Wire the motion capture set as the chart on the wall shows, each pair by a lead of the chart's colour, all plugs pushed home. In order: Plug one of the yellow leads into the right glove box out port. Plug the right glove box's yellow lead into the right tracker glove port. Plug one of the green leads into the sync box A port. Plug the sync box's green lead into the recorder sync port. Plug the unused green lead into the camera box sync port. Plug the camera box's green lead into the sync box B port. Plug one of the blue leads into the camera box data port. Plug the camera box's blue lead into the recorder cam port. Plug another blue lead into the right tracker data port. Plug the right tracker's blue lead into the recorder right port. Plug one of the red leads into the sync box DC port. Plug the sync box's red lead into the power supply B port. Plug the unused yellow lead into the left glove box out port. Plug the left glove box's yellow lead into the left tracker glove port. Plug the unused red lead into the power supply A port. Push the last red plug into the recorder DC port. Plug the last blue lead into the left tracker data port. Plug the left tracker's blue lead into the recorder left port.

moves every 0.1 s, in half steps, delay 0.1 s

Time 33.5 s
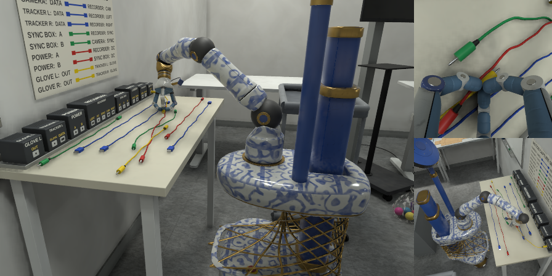C520 R453587568503584445415474455004t500490633i507504630m491507633e497519537

R500468500t500505497i497498499
R500464500t500503498i500500501m504496497e504496498
R500474500t500504497i499499500m505496496e501498497
Rt500505497i498499499e499500498
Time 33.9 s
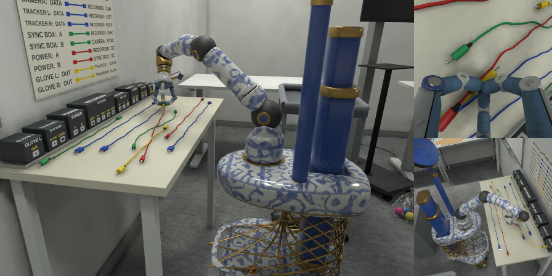C520 R453580568503584445415474455002t500490633i506503629m491506633e499518537

Rm506495495
hold
Ri497498499
hold
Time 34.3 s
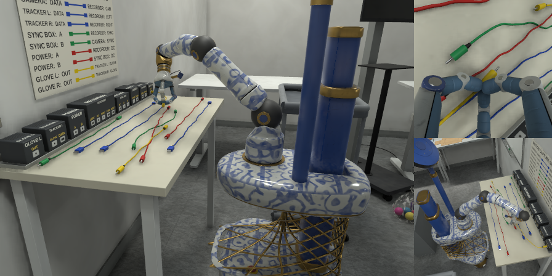C520 R453580568503584445415474455002t500491633i505504629m491507633e498518537

hold
hold
hold
hold
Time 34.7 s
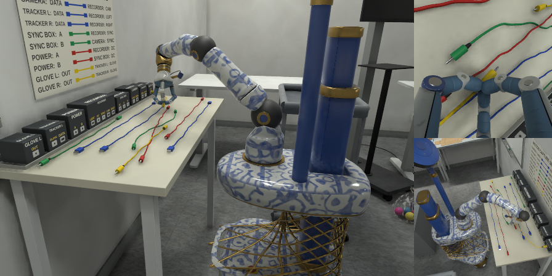C520 R453580568503584445415474455001t500490633i505503630m491507633e498518537

hold
hold
R500492509498510501500
R498484517498518501500
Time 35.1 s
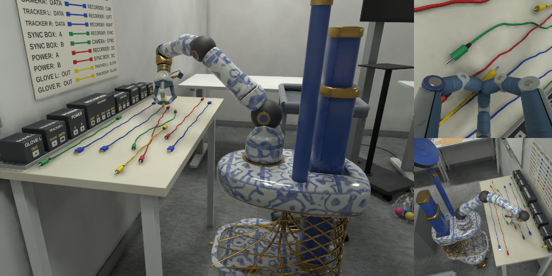C520 R453580568503583445415474455001t500490633i505503630m491507633e498518537

R497474529498528501500
R493472533498534501500
R495472537498538501500e525490525
R495476537496538502500
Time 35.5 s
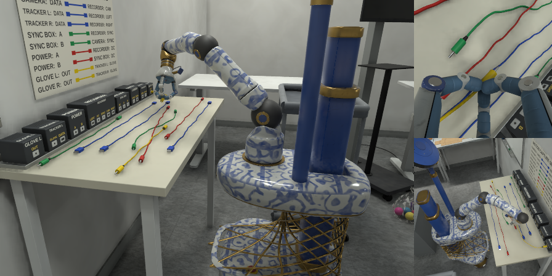C520 R451574574491583445407473474001t500490633i505503630m491507633e501517540

R496480539496540502500
R496486539496540502500
R497490536498538501500
R497494536499538503500m507495495
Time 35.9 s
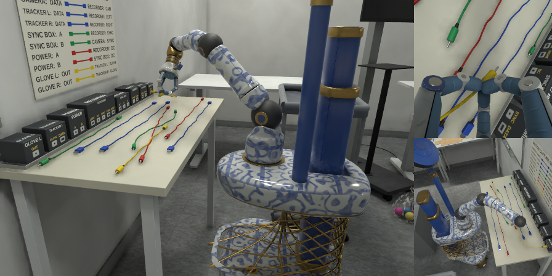C520 R450571582475581447404472502001t500490633i505503630m491507633e505516544

R497494536499538503500
R498494538497538504500
R497496536497538504500t500505497
R496500539499540503500
